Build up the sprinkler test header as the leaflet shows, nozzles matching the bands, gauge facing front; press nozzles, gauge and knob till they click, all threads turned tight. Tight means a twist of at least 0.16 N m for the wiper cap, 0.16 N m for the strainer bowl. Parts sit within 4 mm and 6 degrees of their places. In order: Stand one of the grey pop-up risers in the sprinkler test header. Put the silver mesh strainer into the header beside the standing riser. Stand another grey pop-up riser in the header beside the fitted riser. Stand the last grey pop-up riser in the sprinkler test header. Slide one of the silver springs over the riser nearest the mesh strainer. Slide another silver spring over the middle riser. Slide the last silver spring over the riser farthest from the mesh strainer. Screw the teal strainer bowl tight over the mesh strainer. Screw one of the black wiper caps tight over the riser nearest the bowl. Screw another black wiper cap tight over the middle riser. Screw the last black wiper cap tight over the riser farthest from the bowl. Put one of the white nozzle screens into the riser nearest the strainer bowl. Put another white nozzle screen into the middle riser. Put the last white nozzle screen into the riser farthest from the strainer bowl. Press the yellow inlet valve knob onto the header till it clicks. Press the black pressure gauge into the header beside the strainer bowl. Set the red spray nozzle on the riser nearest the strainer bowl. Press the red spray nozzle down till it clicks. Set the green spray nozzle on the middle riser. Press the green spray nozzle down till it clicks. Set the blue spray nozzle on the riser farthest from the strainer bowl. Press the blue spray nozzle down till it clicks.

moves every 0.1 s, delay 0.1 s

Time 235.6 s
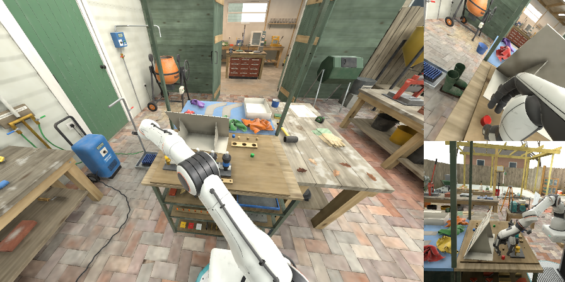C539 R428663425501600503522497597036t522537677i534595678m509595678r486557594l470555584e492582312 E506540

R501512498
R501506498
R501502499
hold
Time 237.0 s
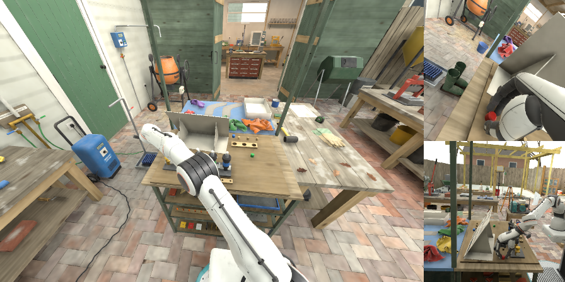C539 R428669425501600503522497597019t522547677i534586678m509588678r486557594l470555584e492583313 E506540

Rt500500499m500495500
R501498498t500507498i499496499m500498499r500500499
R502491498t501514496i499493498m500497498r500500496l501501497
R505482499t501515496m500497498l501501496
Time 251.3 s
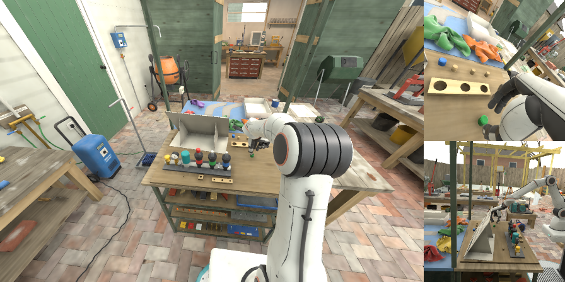C539 R570659417502600501567498575036t522538677i533595678m509595678r486557594l469556584e546544297 E506540

hold
hold
hold
hold
hold
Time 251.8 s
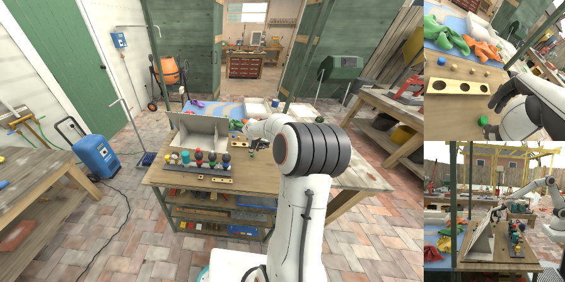C539 R570659417502600502567497575036t522538677i533595678m509595678r486557594l469556584e546544297 E506540

hold
R499500499
hold
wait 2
R500505500
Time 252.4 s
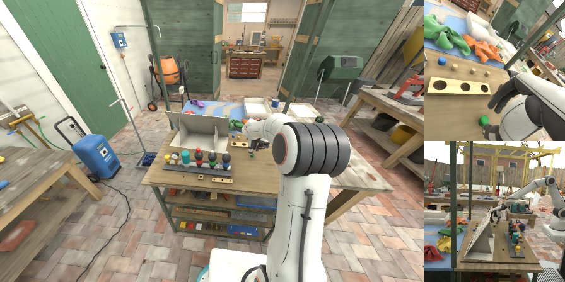C539 R570660417502600502567497575036t522538677i533595678m509595678r486557594l469556584e546545297 E506540

R499511500
R499516500
R500516500
R500512499
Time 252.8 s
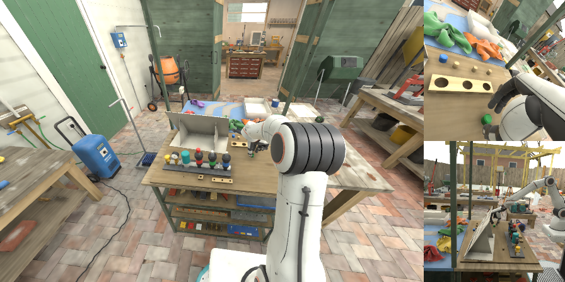C539 R569664417502600502567497575036t522538677i533595678m509595678r486557594l469556584e546546300 E506540

R501508499
hold
hold
hold
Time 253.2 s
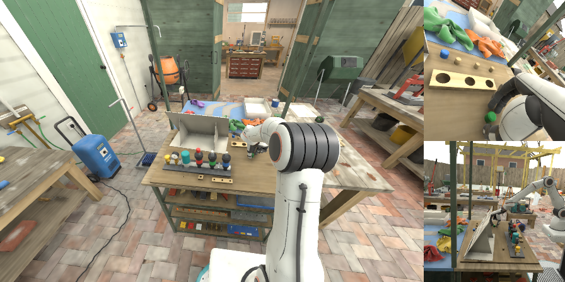C539 R569668417502600502567497575036t522538677i533595678m509595678r486557594l469556584e546547301 E506540

R500499499
Rt500503500i500497500m500497500
Rt500505500i500495500m500495500
R500500499t500505500i500495500m500495500
Rt500505500i500495500m500495500
Rt500504500i500495500m500495500
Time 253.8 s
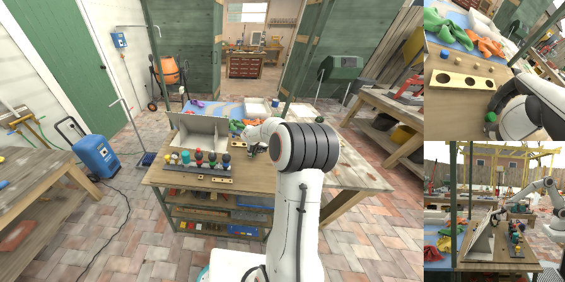C539 R569668417502600502567497575027t522542677i533591678m509591678r486557594l469556584e546547301 E506540

Rt500505500i500495500m500495500
Rt500505500i500495500m500494500
Rt499502500i500494500m500494500
Rt500504499i500498499m500498499
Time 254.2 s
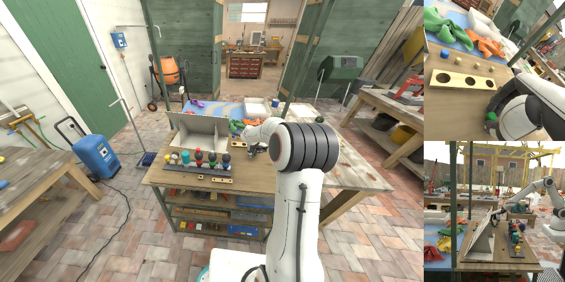C539 R569668417502600502567497575017t522547677i533585678m509585678r486557594l469556584e546547302 E506540

Rt501511496i499496498m499497497r500501497l501500498
R500498499t502519494i499495497m499494496r500500496l501501496
R498490499t501518494i499492497m499492496r500500496
R495480500t501516495r500500496l501501496
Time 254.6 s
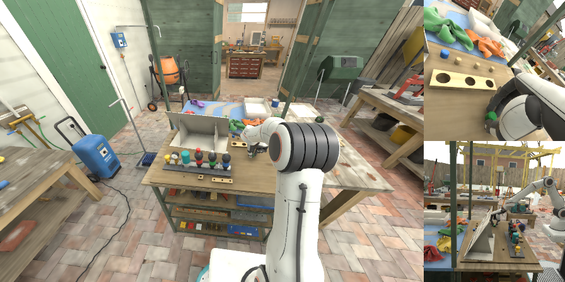C539 R569668417502600502567497575014t522549676i534584678m509584678r486557591l470556582e546547301 E506540

R484471500500498500500r500500496l501501497
R472466498499497500500r500500496l501501497
R463464496500496500500r499501496l500501497
R459466494500495500500
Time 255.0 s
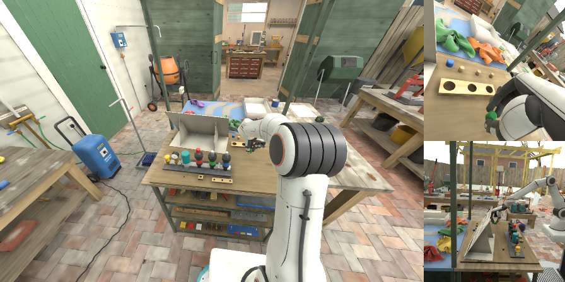C539 R562657417503600502565497576013t522550676i534584678m508584677r486557586l470557578e544544296 E506540

R456468491499494500500r500501496l500501497
R455470489499493501500
R455471487499493501500r500501497l500501497
R456472484500493501500
